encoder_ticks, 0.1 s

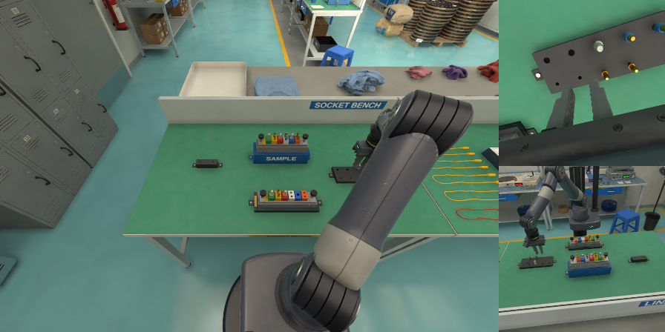R joints 34 52 66 0 64 -34, 514 -309 95, -1 1 -100, 0 -100 -1, 22. Torso joints 494. Base. Head 0 52. Camera 17 152 713, 62 0 -78, 0 -100 0
2438,2635,2795,2048,2771,1658,22,494,0,0,2048,2049,2635

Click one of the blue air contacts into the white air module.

2468,2711,2660,2046,2826,1629,22,494,0,0,2048,2049,2634
